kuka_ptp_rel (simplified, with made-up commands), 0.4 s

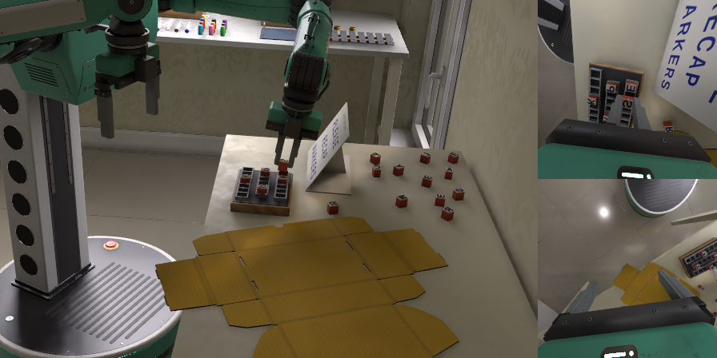R joints 127 69 -109 119 -71 98 -131, 459 -352 274, 0 0 -100, 0 100 0, 110. L joints 88 19 -94 88 96 -86 1, 578 17 78, -14 -3 -99, 91 38 -14, 19. Torso joints 536. Base. Camera 1163 -1231 754, -39 79 -47, 88 47 6

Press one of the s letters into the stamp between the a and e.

L: PTP_REL {A1 -1.69, A2 -0.11, A3 -0.65, A4 -0.50, A5 -1.51, A6 1.24, A7 -0.39}
L: GRIP(0.0)
